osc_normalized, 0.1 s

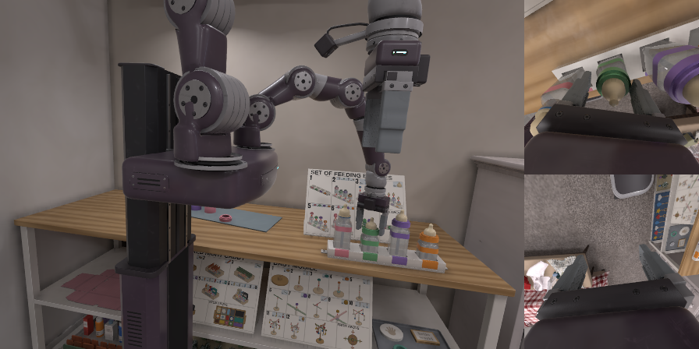R 331 -247 440, 0 0 -100, 0 100 0, 94. L 464 342 110, 0 0 -100, 87 -50 0, 70. Base. Camera 239 -675 455, -17 97 -17, 98 18 5

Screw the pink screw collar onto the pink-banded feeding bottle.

[0.000, 0.000, 0.000, 0.000, 0.000, 0.000, -1.00, -0.010, 0.004, 0.122, -0.001, 0.001, 0.021, -0.49, 0.000, 0.000, 0.000]
